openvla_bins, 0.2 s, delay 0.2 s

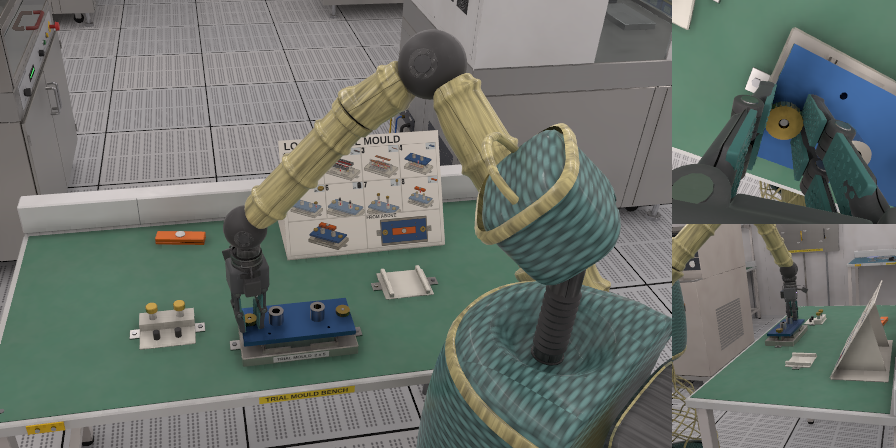R -185 199 1563, -3 83 55, 94 -16 29, 26. Base. Camera 1122, 3 -83 -56

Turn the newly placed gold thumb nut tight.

127 128 129 126 198 174 0 128 128 128
